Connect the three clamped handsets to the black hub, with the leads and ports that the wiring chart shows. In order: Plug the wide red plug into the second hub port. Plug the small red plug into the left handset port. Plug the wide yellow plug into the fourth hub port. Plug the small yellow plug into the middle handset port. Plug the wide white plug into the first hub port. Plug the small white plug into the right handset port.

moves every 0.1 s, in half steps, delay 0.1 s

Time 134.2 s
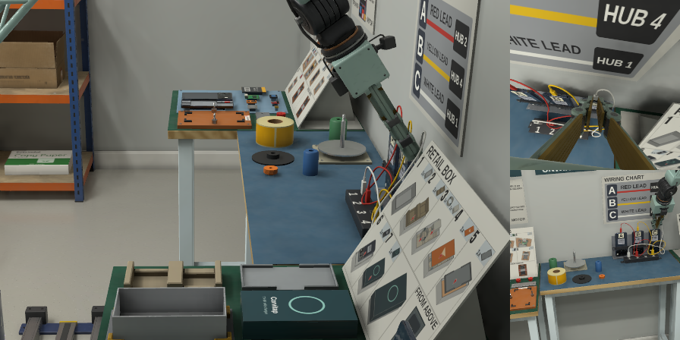C521 R585639648558582503506499400011e475479602

R500514500
R500514500
R500518500
R500522500
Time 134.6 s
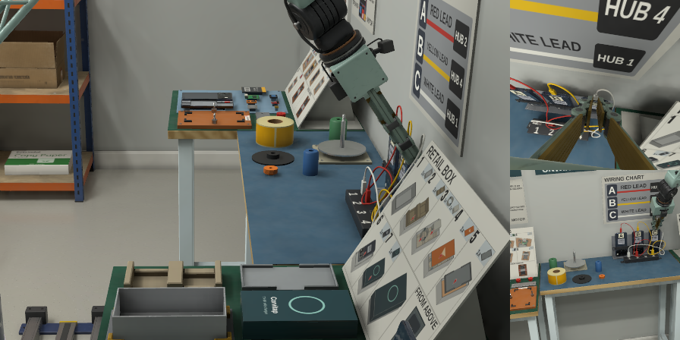C521 R585640648558581503506499400011e475480602

R500524500
hold
hold
R498508499
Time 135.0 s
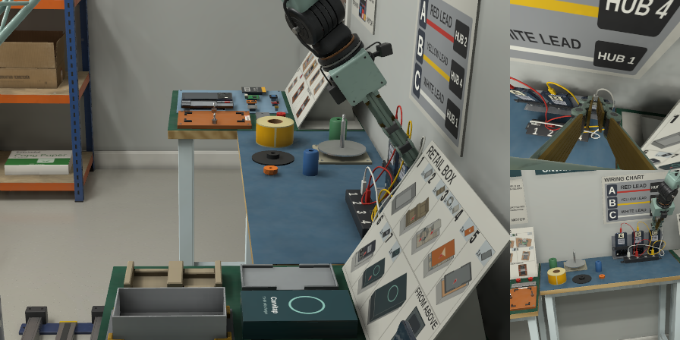C521 R585641648559581502505499400011e476481603

R498500499
R498498499501500503500
hold
hold
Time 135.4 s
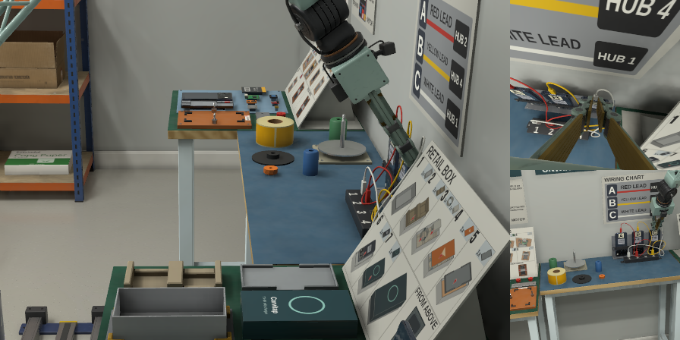C521 R585641648557582503505499400011e476481602

R498500499500500500515
hold
hold
hold
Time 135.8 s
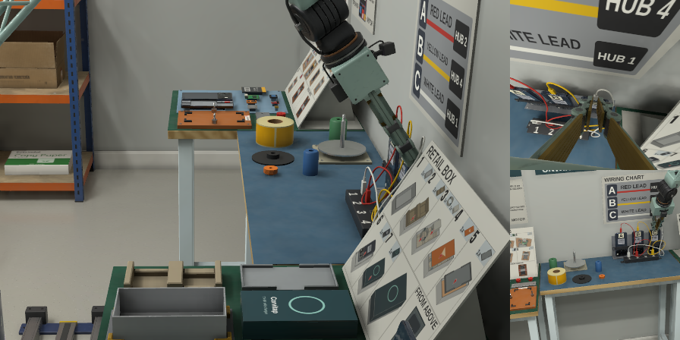C521 R585641648557582503506499400021e476481602

R500500500
hold
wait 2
R470492499497500498500
R439482497495502494512
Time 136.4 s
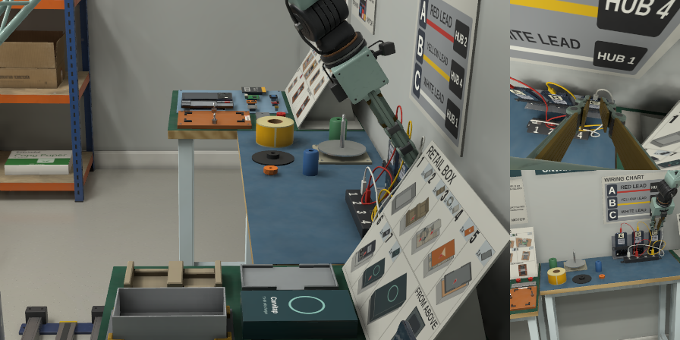C521 R584641648557582502505499400027e474480603

R423472496493502485500
R427476494492504483500
R427474496495504479524
R426468495499502477500
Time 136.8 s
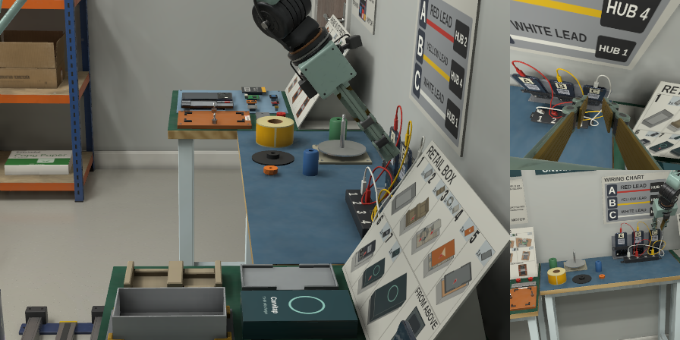C521 R569636647566575499504495400042e462473606

R427468496504498476523
R442474497505498482500
R460480499506498487500
R480490501
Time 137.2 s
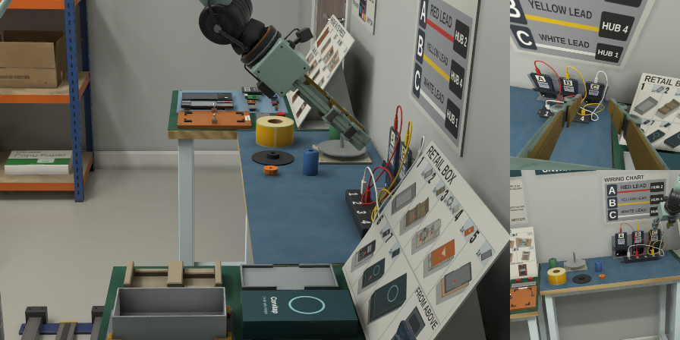C521 R554629646577564503505498400070e453468608

R491498499501500498500
R500502500
hold
hold
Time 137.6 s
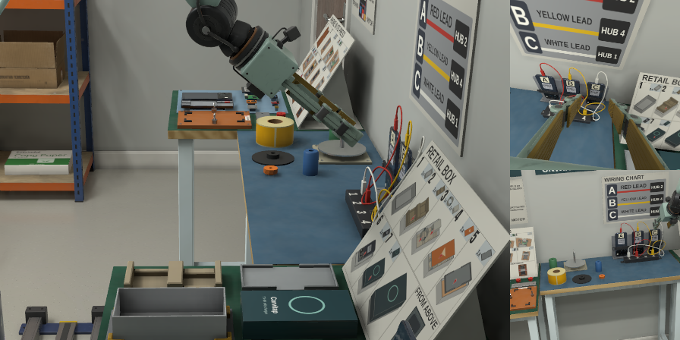C521 R553629646578563504506500400070e453468608

hold
hold
hold
hold
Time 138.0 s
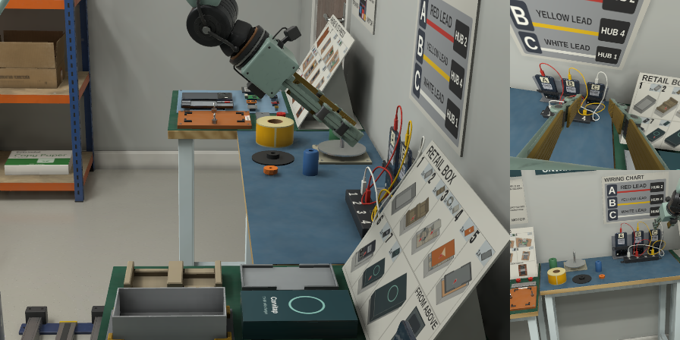C521 R553629646578563504506499400070e453468608

hold
hold
hold
hold
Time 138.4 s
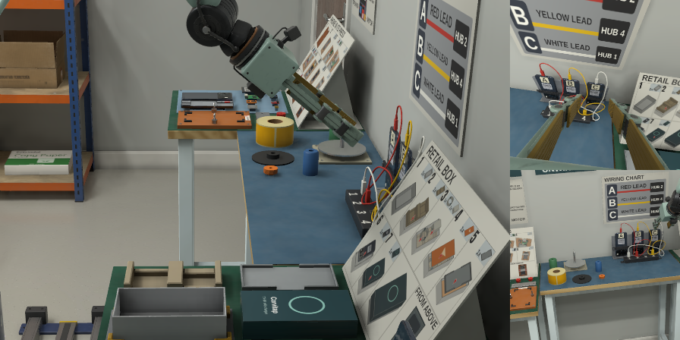C521 R553629646578563504506499400070e453468608

done
